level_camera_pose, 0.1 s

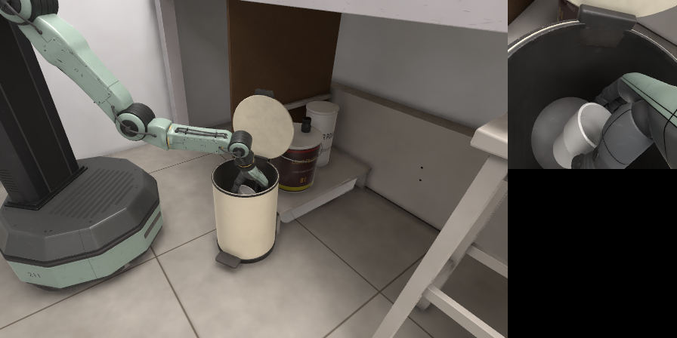R -31 714 886, -37 92 -7, 83 37 41, 76, tips 20 11 149, 27 112 152, 5 100 150, -16 103 146. Camera 959, 0 55 83, 100 -1 0
R492678471463592493583537541076t500500500i500500500m500500500r500500500

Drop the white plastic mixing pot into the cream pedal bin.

R493688471464593493584536541061t500510500m500492499
